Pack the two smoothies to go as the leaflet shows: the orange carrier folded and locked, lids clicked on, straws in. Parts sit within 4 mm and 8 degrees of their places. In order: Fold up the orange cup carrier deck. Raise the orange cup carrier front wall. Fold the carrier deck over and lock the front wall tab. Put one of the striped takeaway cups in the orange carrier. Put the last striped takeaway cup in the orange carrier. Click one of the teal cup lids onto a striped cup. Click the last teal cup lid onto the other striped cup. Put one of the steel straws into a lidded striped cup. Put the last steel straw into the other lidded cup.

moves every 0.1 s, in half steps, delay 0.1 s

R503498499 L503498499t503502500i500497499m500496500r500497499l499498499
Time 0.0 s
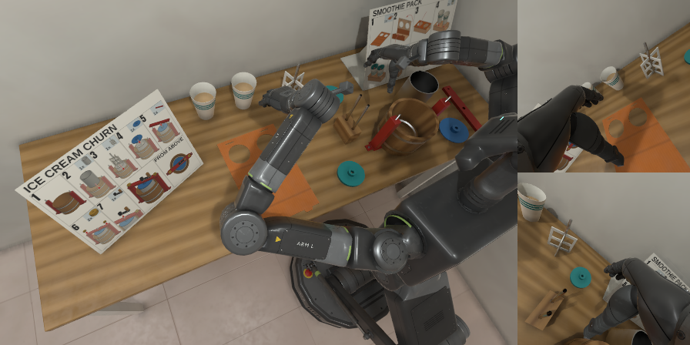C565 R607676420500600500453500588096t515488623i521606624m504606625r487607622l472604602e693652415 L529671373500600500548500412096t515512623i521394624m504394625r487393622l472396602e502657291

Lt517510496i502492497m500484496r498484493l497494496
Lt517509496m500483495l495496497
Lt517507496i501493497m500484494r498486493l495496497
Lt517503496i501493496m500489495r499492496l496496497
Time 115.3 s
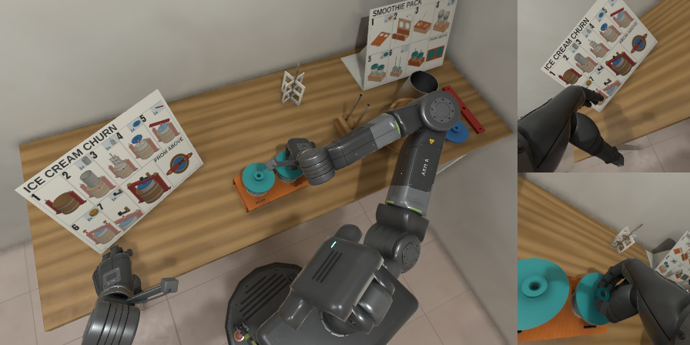C565 R538703354499600501494499600019t514532623i521565625m504566625r487560622l473562609e612641359 L441689270500600500549500413096t515512623i521396625m504394625r487393621l472396602e430670179

R503520499
R502510501
R502500501t505532486
R501496498
R501496498
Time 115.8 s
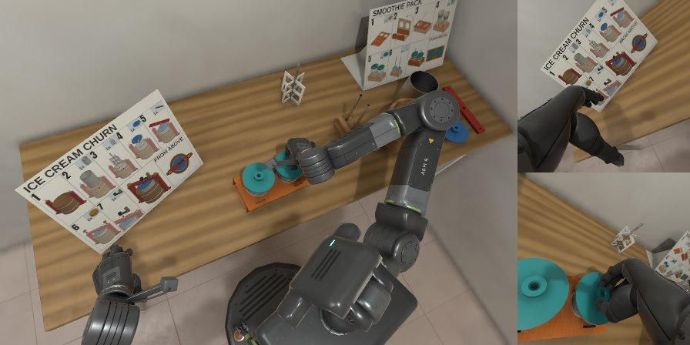C565 R538702354500600500494500600019t514532623i522565625m504566625r487560622l473562609e612641359 L440689270500600500549500413096t515512623i521396625m504394625r487393621l472396602e430670179

hold
Rt504530486i498481493
hold
hold
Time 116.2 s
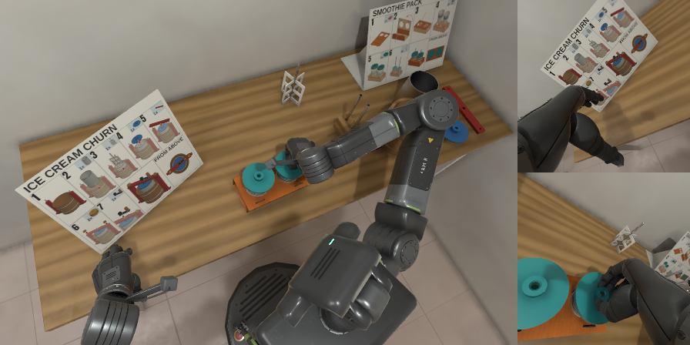C565 R538702354500600500494500600019t515532623i522565625m504566625r487560622l473562609e612641359 L440689270500600500549500413096t515512623i521396625m504394625r487393621l472396602e430670179

hold
Rt504529487
hold
hold
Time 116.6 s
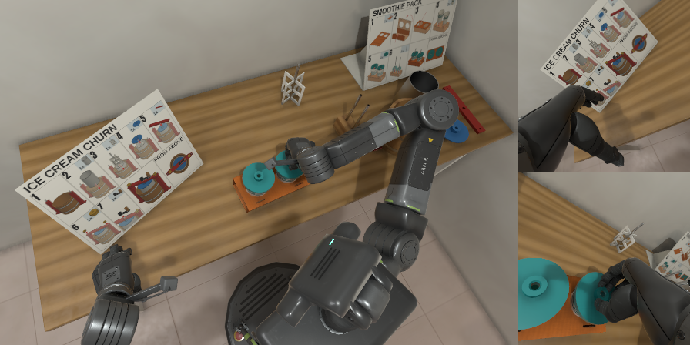C565 R538702354500600500494500600019t515532623i522565625m504566625r487560622l473562609e612641359 L440689270500600500549500413096t515512623i521396625m504394625r487393621l472396602e430670179

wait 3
R503492499
R502488501
R500486500
R501488498
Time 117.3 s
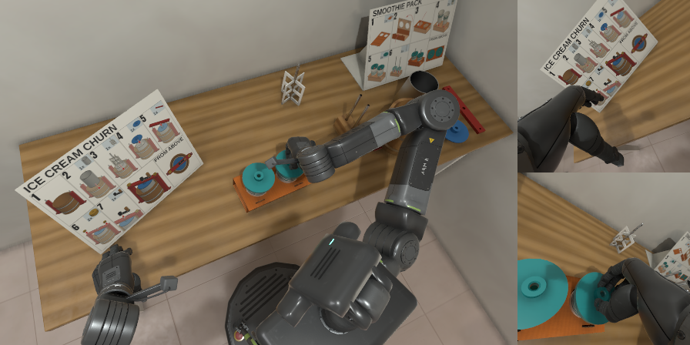C565 R538701354501600500494500600019t515532623i522565625m504566625r487560622l473562609e612641359 L440689270500600500549500413096t515512623i521396625m504394625r487393621l472396602e430670179

R501490498
Rt503529488i498482494
hold
hold
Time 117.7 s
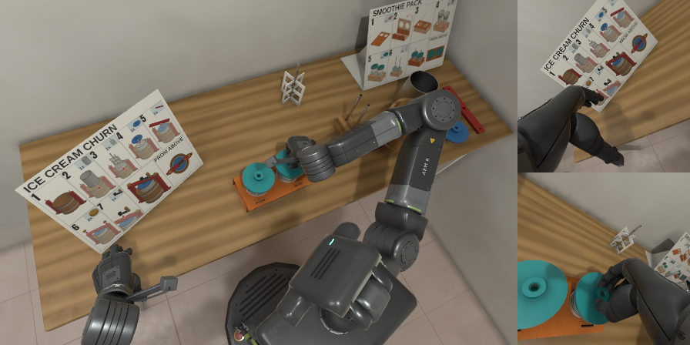C565 R538700354500600500494500600019t515532623i521566625m504566625r487560622l473562609e612640359 L440689270500600500549500413096t515512623i521396625m504394625r487393621l472396602e430670179

Rt502528488
hold
hold
R502500501
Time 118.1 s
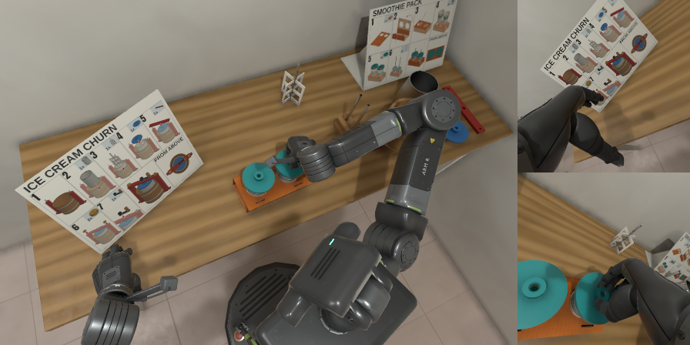C565 R538700354500600500494500600019t514532623i521566625m504566625r487560622l473562609e612640359 L440689270500600500549500413096t515512623i521396625m504394625r487393621l472396602e430670179

R502504501t502527489m500490496
R501508498
R501508498
hold
